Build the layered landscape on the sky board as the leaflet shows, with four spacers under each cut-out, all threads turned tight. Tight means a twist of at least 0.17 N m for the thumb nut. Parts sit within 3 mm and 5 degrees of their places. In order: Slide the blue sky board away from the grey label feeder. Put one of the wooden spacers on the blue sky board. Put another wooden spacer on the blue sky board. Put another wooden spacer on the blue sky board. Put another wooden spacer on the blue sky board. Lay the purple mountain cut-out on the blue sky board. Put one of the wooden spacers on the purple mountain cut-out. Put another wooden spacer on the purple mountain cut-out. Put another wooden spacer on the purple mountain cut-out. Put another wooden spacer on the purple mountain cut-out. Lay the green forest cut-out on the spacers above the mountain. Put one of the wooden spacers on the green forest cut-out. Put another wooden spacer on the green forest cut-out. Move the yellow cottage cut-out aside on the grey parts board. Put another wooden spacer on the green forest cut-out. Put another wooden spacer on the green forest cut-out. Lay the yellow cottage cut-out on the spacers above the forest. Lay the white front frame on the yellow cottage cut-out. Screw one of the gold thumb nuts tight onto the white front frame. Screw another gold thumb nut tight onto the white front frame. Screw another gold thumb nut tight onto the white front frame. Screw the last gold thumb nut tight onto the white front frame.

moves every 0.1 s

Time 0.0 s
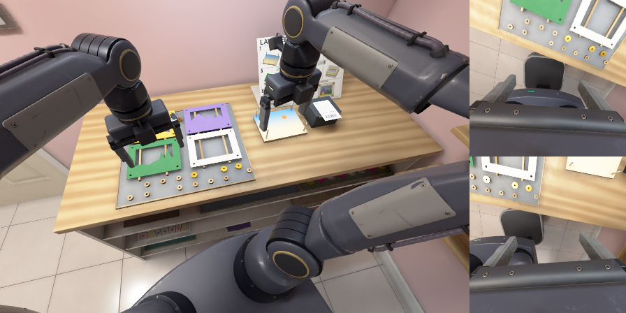C554 R531594345500600500588500548110e573539279 L453600323500600500588500548110e431532249 E471555

R500499499500500500460 L500499499
R499501502500501500460
R499505507500503500460
R499511516500506500500
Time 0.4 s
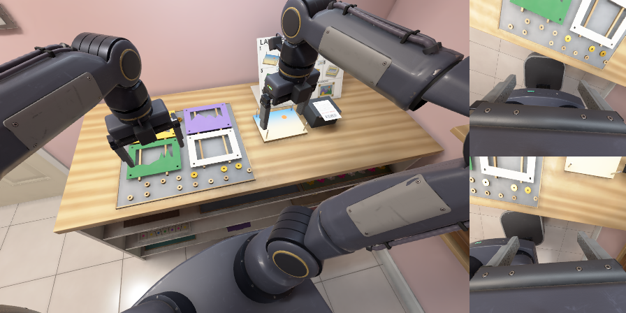C554 R530596348500600500589500545096e572538280 L453600323500600500588500548110e431532249 E471555

R498517527500509500460
R497522535501512500460
R497526540501514500460
R497527543501514500468
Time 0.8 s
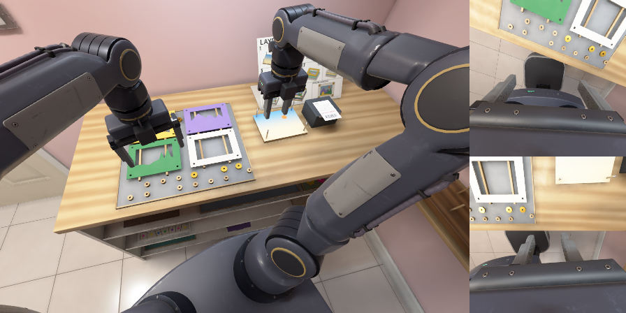C554 R529606364500600499596500528038e558533290 L453600323500600500588500548110e431532249 E471555

R497527544501514500500
R497527543501515500500
R498527543501514500500
R497528544501514500500
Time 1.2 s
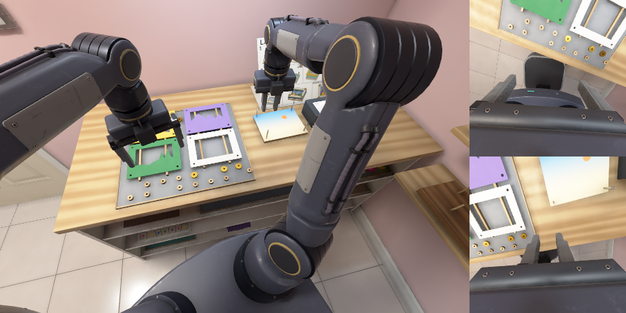C554 R529619383500600499600500507028e541534307 L453600323500600500588500548110e431532249 E471555

R497528544501515500500
R497527542501515500500
R497527543501515500500
R496526543501514501500
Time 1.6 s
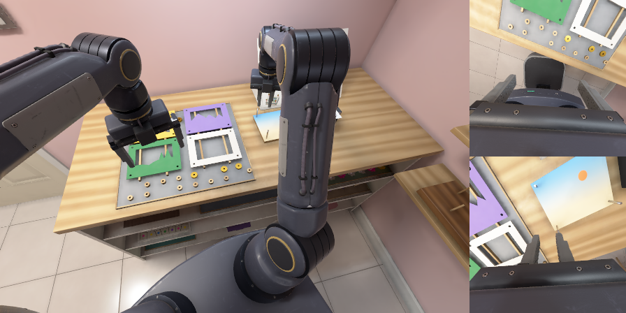C554 R528631402501600499599499484028e529545326 L453600323500600500588500548110e431532248 E471555

R496526543501514501500
R496526541501514500500
R496524538501513500500
R497519530501510500500
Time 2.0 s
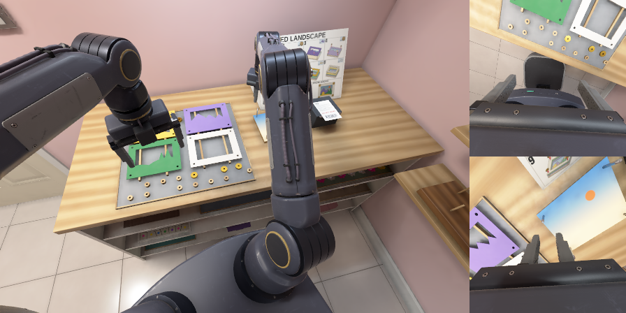C554 R527641418500600499594500467028e524561342 L453600323500600500588500548110e431532248 E471555

R498512519501506500500
R498504509501503501500
hold
hold
L499500498
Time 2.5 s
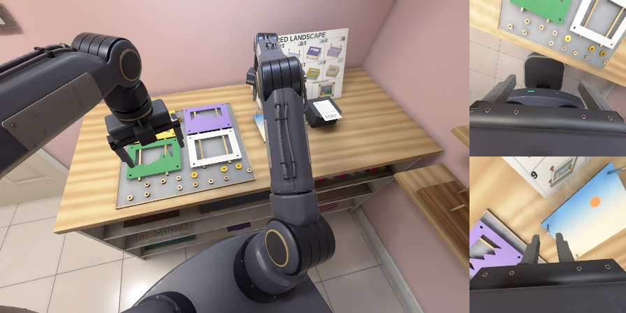C554 R526645424500600500592500461028e524568347 L453600323500600500588500548110e431532248 E471555

hold
hold
R500498498
hold
R499498498
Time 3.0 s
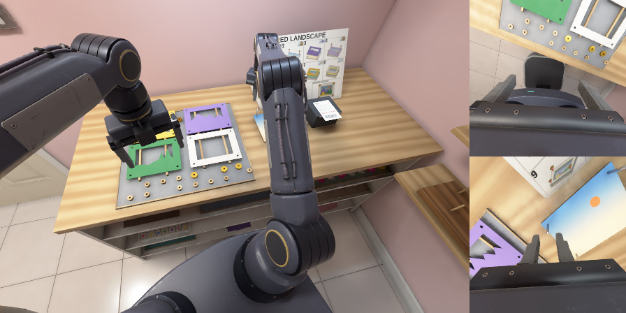C554 R526644423500600500592500461028e524567347 L453600323500600500588500548110e431532248 E471555

hold
hold
R500504498
R499510497500501499500
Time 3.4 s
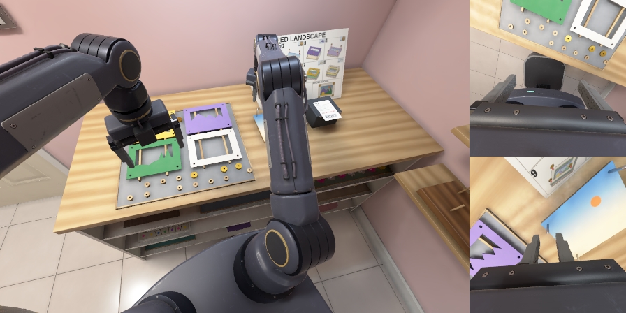C554 R526646423500600500592500461028e524567347 L453600323500600500588500548110e431532248 E471555

R499516497
R499520497
R499521497
R500521498
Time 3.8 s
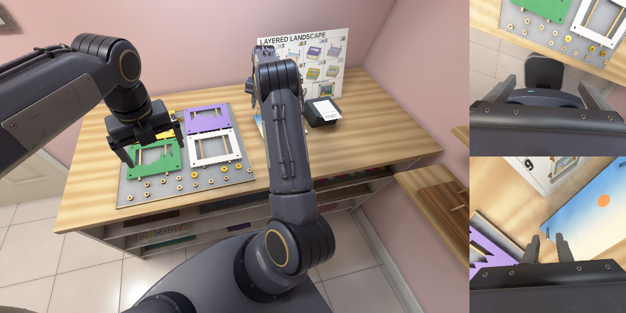C554 R526655422500600500592499461028e523570348 L453600323500600500588500548110e431532248 E471555

R500521499
R500521499
R500517498
R499512498
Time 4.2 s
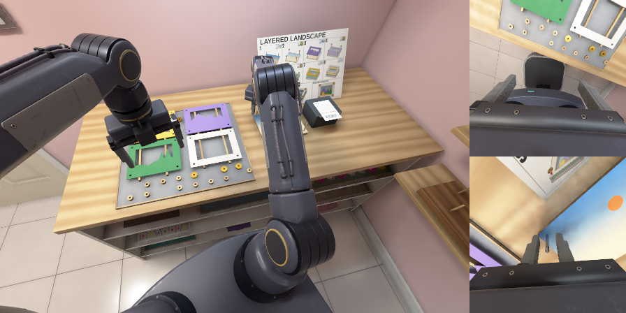C554 R526663422501600500592499460028e523573350 L453600323500600500588500548110e431532248 E471555

R499505499
hold
hold
R500498499500500500472
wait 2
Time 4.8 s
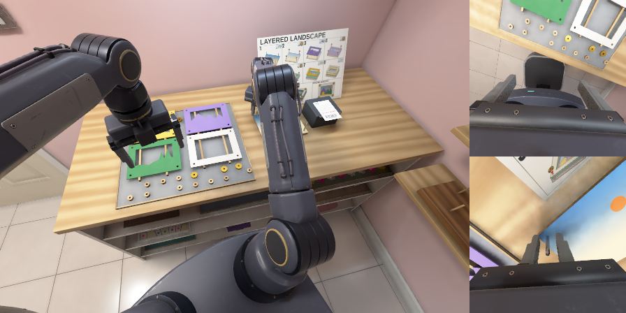C554 R526664423500600500592499461028e523574351 L453600323500600500588500548110e431532248 E471555

hold
hold
hold
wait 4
R500493498
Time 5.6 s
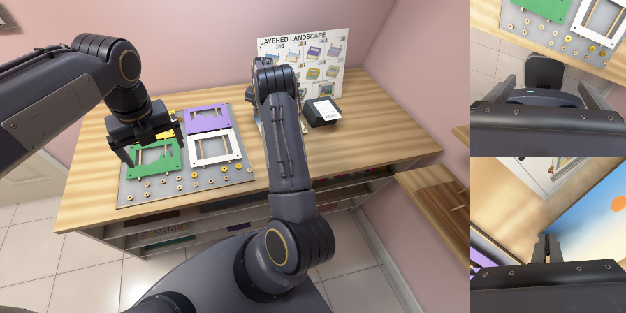C554 R526664423500600500592500461006e523574351 L453600323500600500588500548110e431532248 E471555

R500486497
R500475493
R500468485e495478486
R500476469
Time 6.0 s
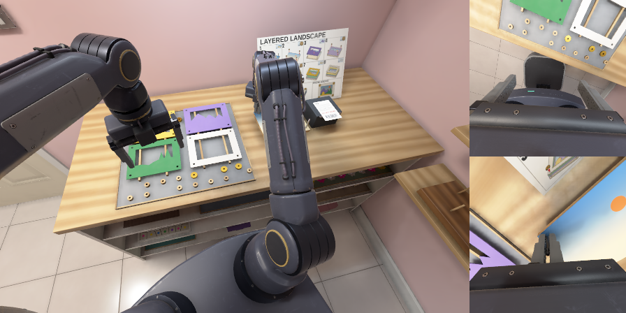C554 R526656419499600500592501460006e523567346 L453600323500600500588500548110e431532248 E471555

R500490454
R500496447
R500497447
R501498449
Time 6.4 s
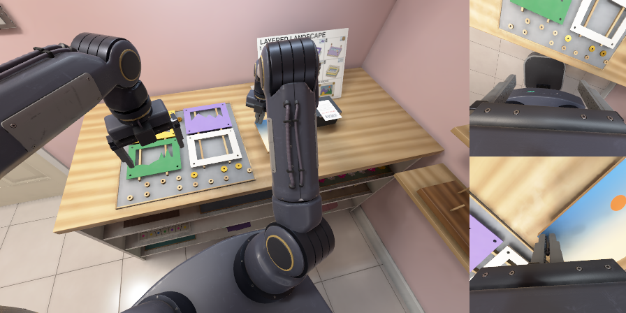C554 R525654399499600501592501461006e524551333 L453600323500600500588500548110e431532248 E471555

R501499453
R500502463499499498500
R500507474
R500513485
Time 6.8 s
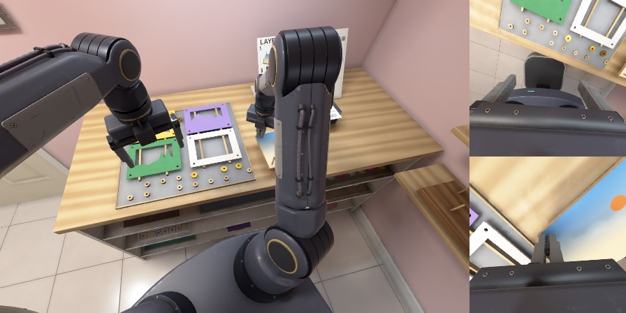C554 R525656383500600501592501461006e526544325 L453600323500600500588500548110e431532249 E471555

R501516494
R500515498
R500510499
R500507499
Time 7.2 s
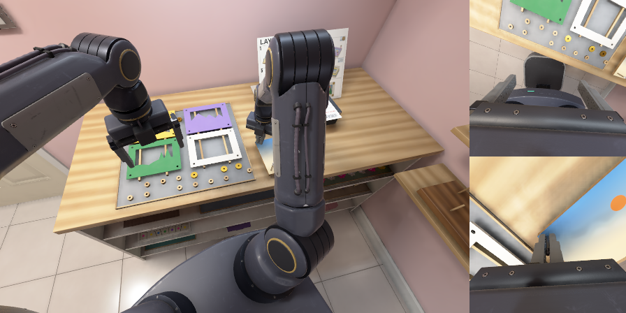C554 R525662382500600500592500461006e525546328 L453600323500600500588500548110e431532248 E471555

R500506498500500499522
hold
R501500498
R501499499
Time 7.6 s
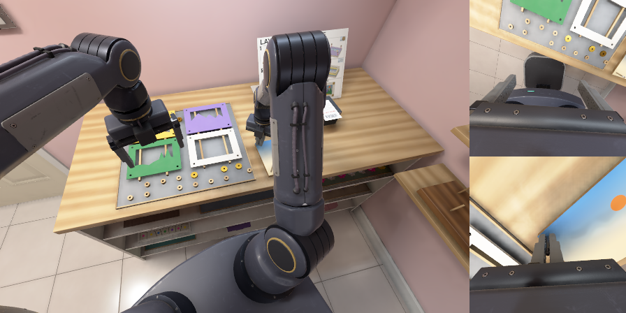C554 R525664382500600500592500461006e524547329 L453600323500600500588500548110e431532248 E471555

hold
hold
hold
hold
R500494499
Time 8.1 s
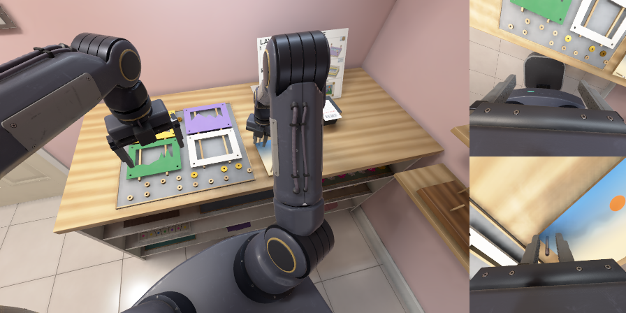C554 R526664382501600500592500461028e524547329 L453600323500600500588500548110e431532248 E471555

R500487499
R500477499
R500470499
R499466499
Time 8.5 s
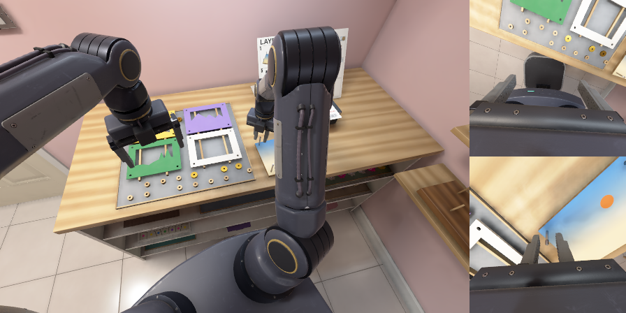C554 R526655382500600500592500461028e526543324 L453600323500600500588500548110e431532248 E471555

R500468499
R500475499
R500484499
R500492499
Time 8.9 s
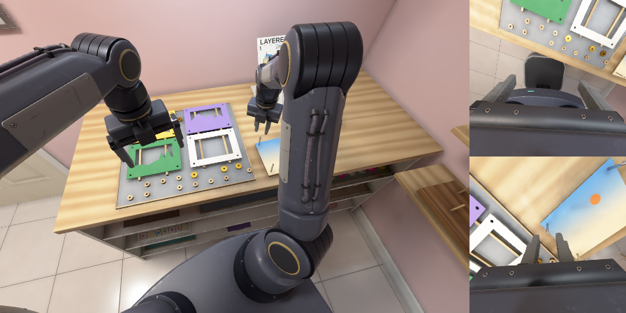C554 R526645382500600500592500461028e529540318 L453600323500600500588500548110e431532249 E471555

R500497499
hold
hold
B500501503
B502505513
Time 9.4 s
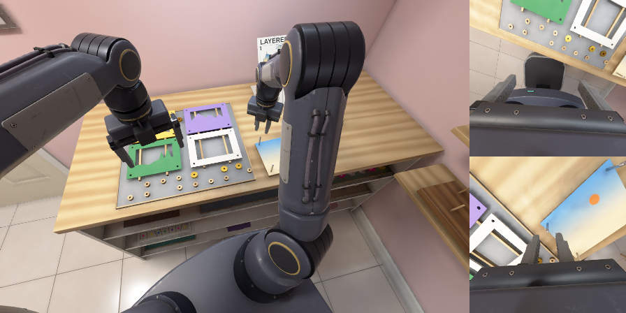C554 R526644382500600500592500461028e529539318 L453600323500600500588500548110e431532248 E471555

B504511526
B505517539
B506521551
L500499498 B507525562
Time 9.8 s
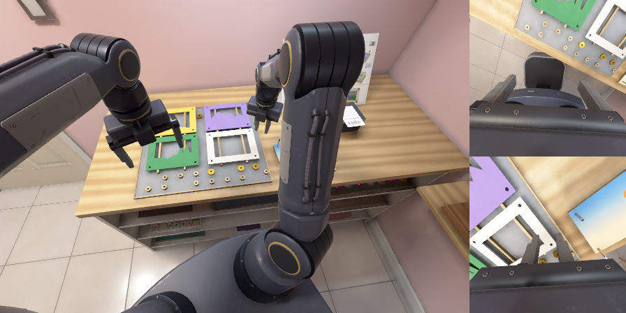C554 R525644382500600500592500461028e528539318 L453600323500600500588500548110e430532248 E471555

B508528567
B508529571
B508531576
B508530573
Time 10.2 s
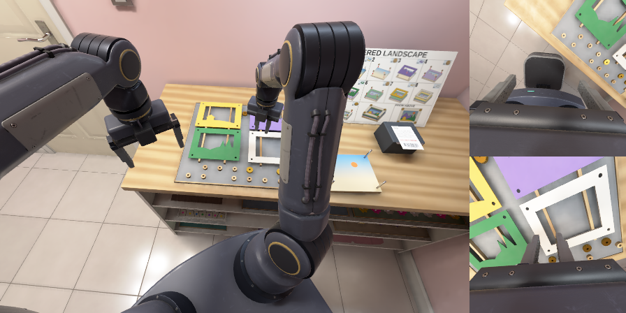C554 R525644382500600500592500461028e529539318 L453600323500600500588500548110e431532248 E471555

B508529568
B508526564
B507522555
B505518543
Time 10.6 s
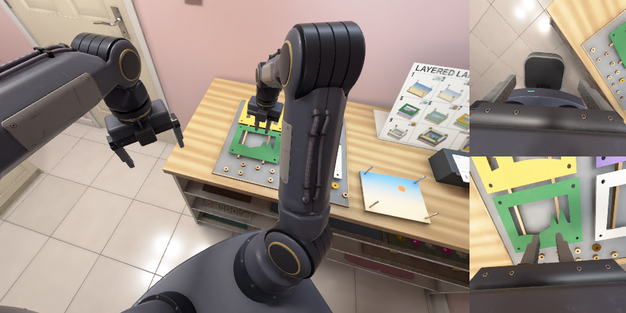C554 R526644382501600500592499461028e527539318 L454600323500600500588500548110e430532247 E471555

B504512529
B502507517
hold
hold
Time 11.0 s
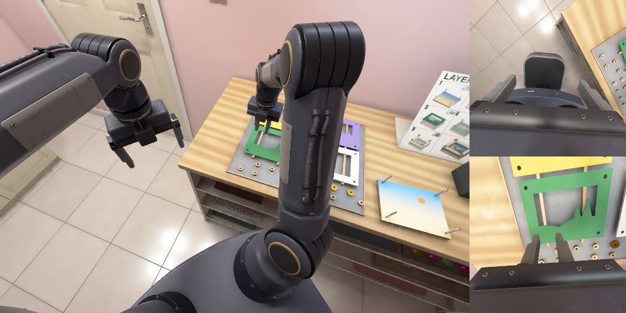C554 R526644382501600500592499461028e529539318 L454600323500600500588500548110e431532248 E471555

hold
hold
hold
hold
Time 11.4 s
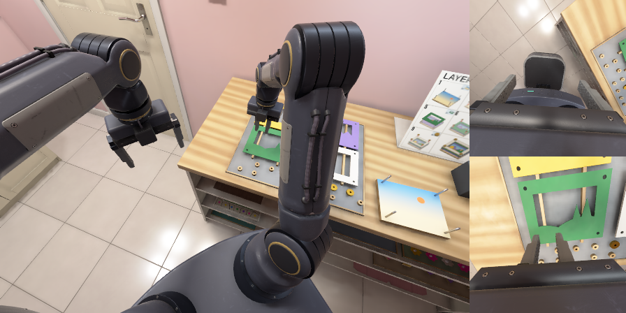C554 R526644382501600500592500461028e529539318 L453600323500600500588500548110e431532249 E471555

hold
E492498
E468494
E436487
E407481
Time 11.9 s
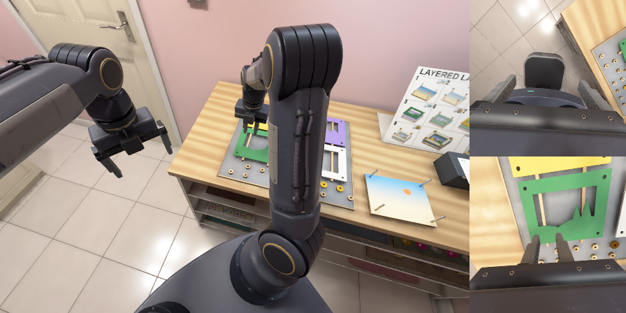C553 R509645383501600500596500472028e519540320 L444601317500600500582500557110e430532241 E465554

E391478
E396480
E420484
hold
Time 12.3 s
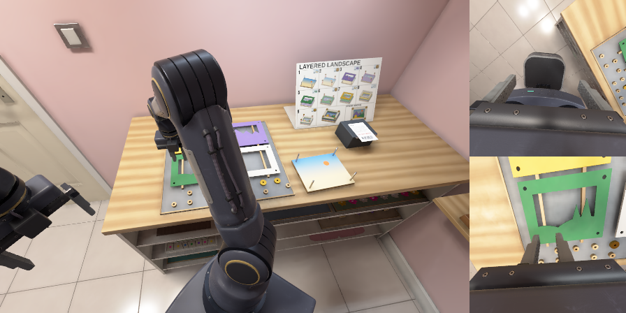C548 R444646372500600500599500515028e480541319 L413602284500600500550500587110e433534209 E440549

hold
hold
hold
hold
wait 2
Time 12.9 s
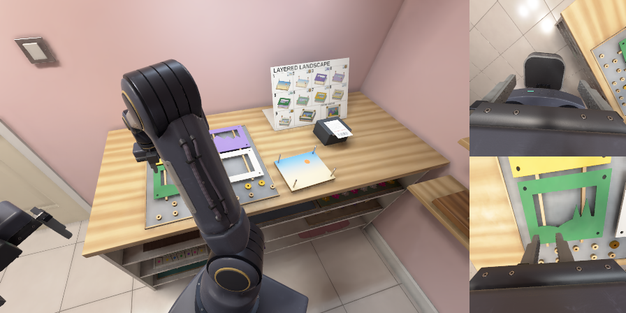C547 R434647368500600501597500522028e474542318 L409603278500600500544500590110e435534204 E436548

R505501497
R512504495500499500500
R522508491
R531512487500498500500
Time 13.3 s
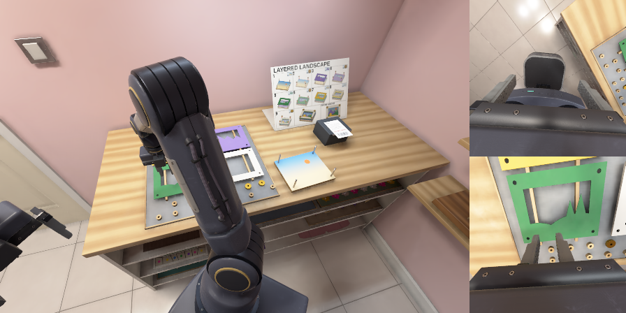C547 R441650365500600500597500523028e477541317 L409603278500600500544500590110e435534204 E436548

R539515484
R543516484500498500500
R545517483500497500500
R543516483500497500500
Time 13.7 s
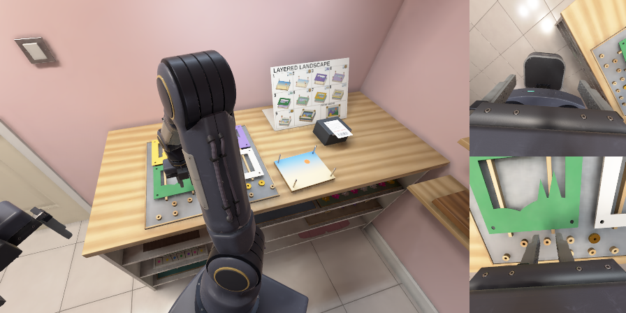C547 R457656359500600500596500527028e487538317 L409602278500600500544500590110e435534204 E436548

R540515484500498500500
R535513486500498500500
R525510489
R514507494
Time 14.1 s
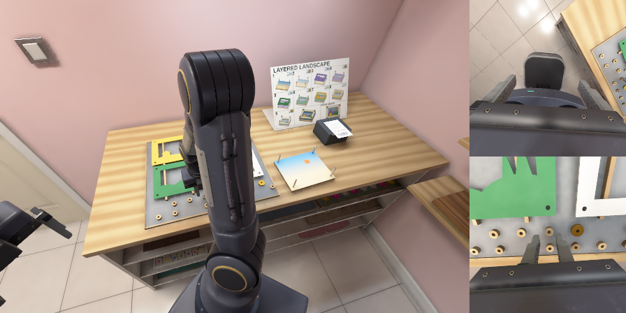C547 R471662353500600500596500530028e493537318 L409602278500600500544500590110e434534204 E436548

hold
hold
R501499499
hold
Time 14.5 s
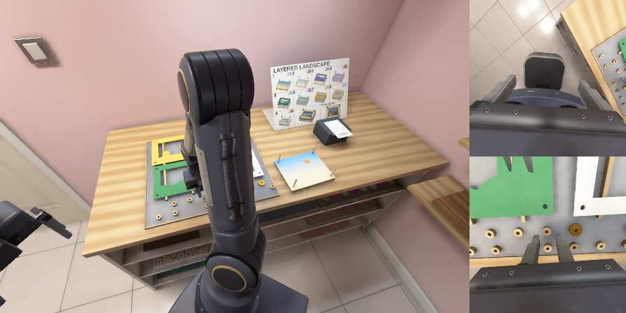C547 R473663353500600500596500530028e493537318 L409603278500600500544500590110e435534204 E436548

hold
hold
R500500499
hold
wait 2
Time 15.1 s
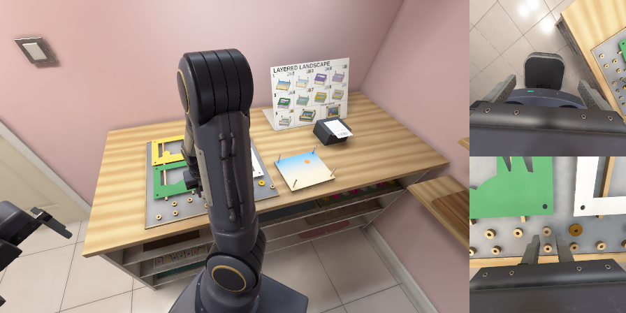C547 R473663353500600500596500530028e493537318 L409603278500600500544500590110e435534204 E436548

R499503500
R498507502
R499510502
R499512501
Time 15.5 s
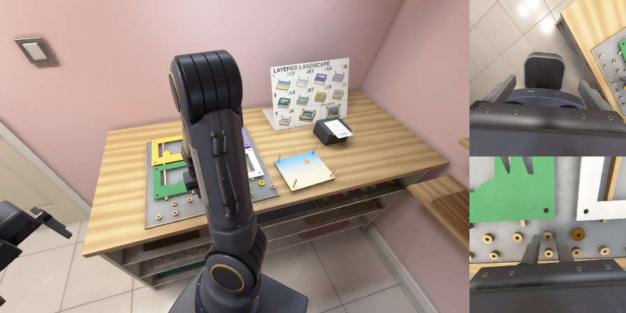C547 R472667354500600500596500530028e489539320 L409603278500600500544500590110e435534204 E436548

R500511500
R500508499
R501504499
hold
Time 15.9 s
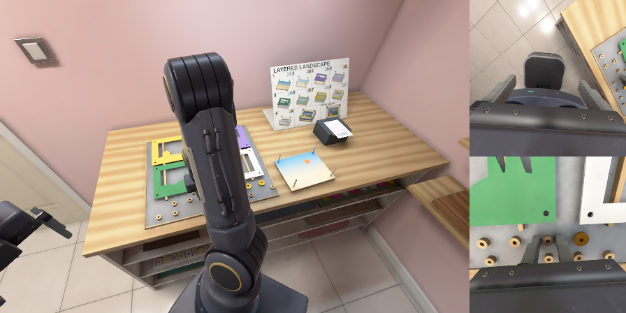C547 R472670354500600500596500530028e486541323 L409603278500600500544500590110e435534204 E436548

hold
R500499499500500500472
hold
hold
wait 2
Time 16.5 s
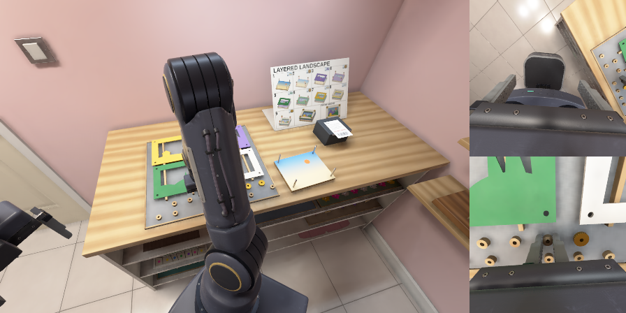C547 R472670354500600500596500530016e486541324 L409603278500600500544500590110e435534204 E436548

hold
hold
hold
R500493499
R500485499
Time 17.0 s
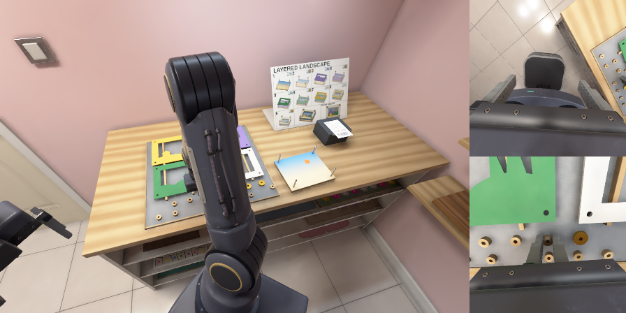C547 R472669354500600500596500530016e487540323 L409603278500600500544500590110e435534204 E436548

R500473499
R502462500
R511458504
R521462510
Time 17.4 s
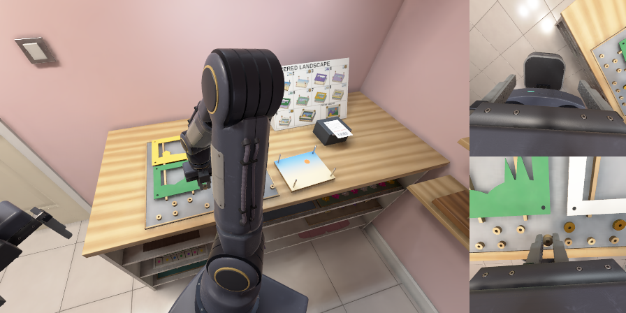C547 R475653355500600500595500530016e502535315 L409603278500600500544500590110e435534204 E436548

R533473518499502500500
R541485523500504500500
R545494524500505499500
R547498525500504499500
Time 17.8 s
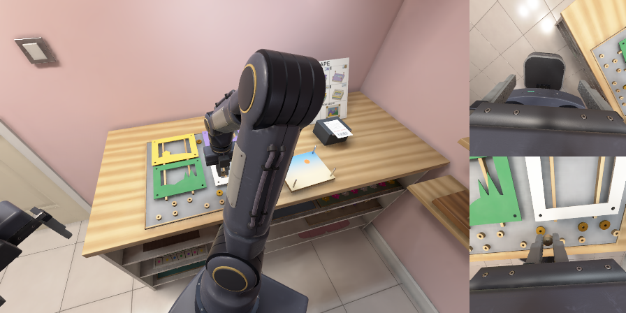C547 R492647365500600499597500524016e514536312 L409602278500600500544500590110e434534204 E436548

R546499525500504500500
R545499524501503500500
R546499525501503499500
R546499526501504499500
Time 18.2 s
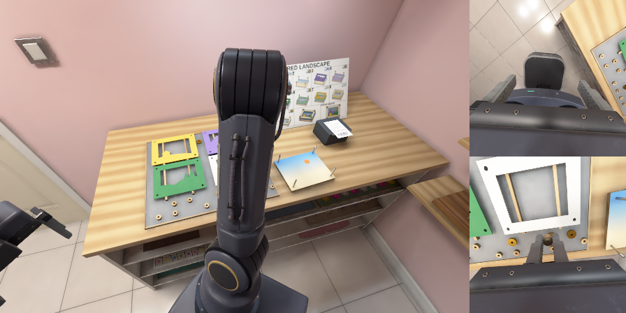C547 R512647376500600500598500519016e505536317 L409602278500600500544500590110e434534204 E436548

R546500525500504500500
R546500525500503500500
R545499524501503500500
R545499524501503500500
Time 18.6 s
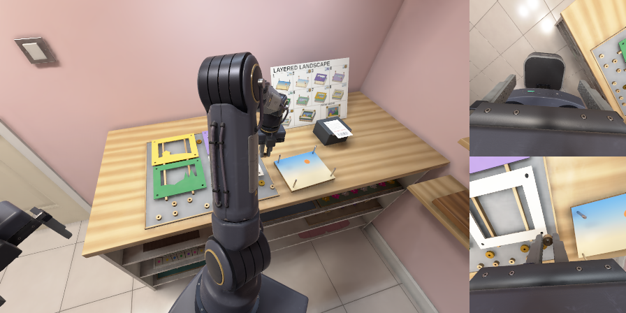C547 R532647387500600500599501514016e499543331 L409603278500600500544500590110e434534204 E436548

R543499522501503500500
R538499520501503500500
R527499514
R516499508500502499500
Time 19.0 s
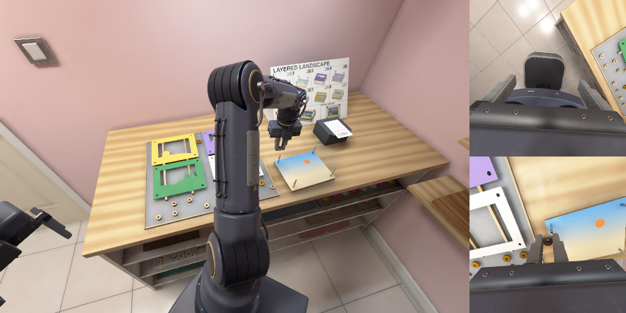C547 R546648395499600500599501511016e501552342 L409602278500600500544500590110e434534204 E436548

R507499502500501499500
hold
R501499499
hold
hold
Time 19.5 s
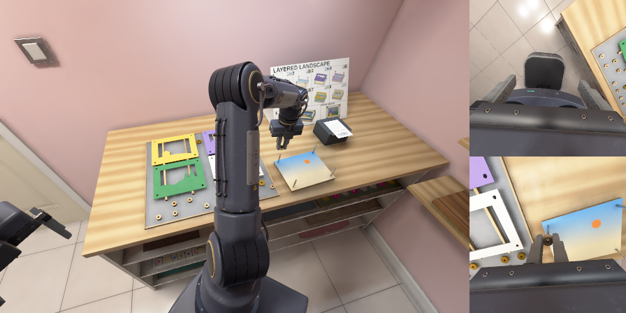C547 R547647396500600500599500510016e501553343 L409602278500600500544500590110e434534204 E436548

hold
R500504497
R501509495
R501513495
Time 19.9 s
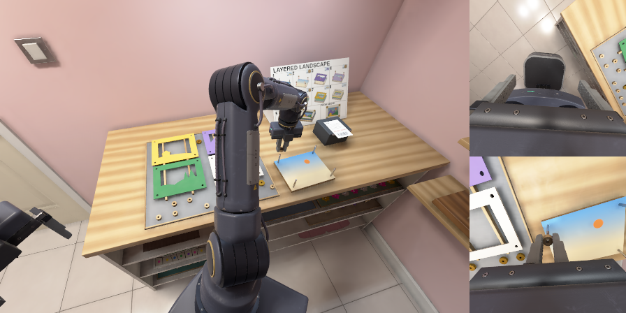C547 R547649395500600500599500510016e501553344 L409603278500600500544500590110e434534204 E436548

R501514497
R500513498e497507507
R500513498501501500500
R500514498
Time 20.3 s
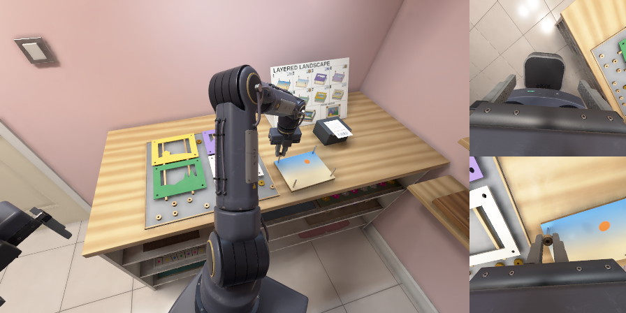C547 R547657394500600500600500509016e501556346 L409603278500600500544500590110e434534204 E436548

R501515499
R501519499
R500522499
R500518498500500500500
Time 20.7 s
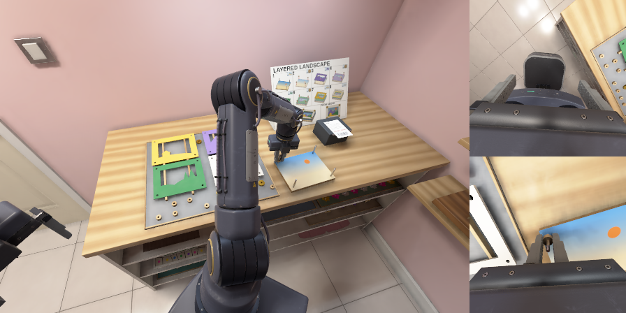C547 R547666394500600500600500509016e501560350 L409602278500600500544500590110e434534204 E436548

R501512498500500500512
R500505499
hold
hold
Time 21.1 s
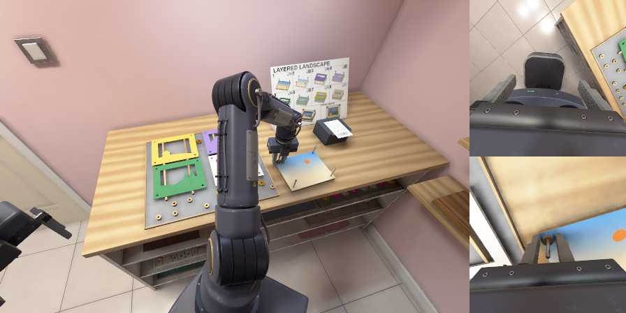C547 R547668394500600500600500509028e502562351 L409602278500600500544500590110e434534204 E436548

hold
hold
R501492499
R501484499
R500474499
